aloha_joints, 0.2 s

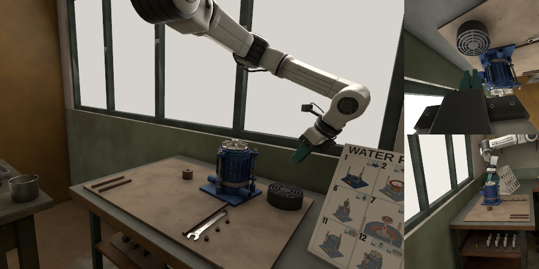R joints -21 83 113 89 -69 -100 15, 767 -59 177, 5 57 -82, -100 -1 -7, 7. Torso joints 567. Base. Camera 114 -444 378, 57 80 -20, 82 -58 4
[-0.369, 1.449, 1.974, 1.559, -1.202, -1.737, 0.265, 0.07, 0.567, 0.000, 0.000, 0.000]

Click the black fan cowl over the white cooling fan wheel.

[-0.408, 1.480, 1.983, 1.648, -1.182, -1.678, 0.371, 0.09, 0.566, 0.000, 0.000, 0.000]
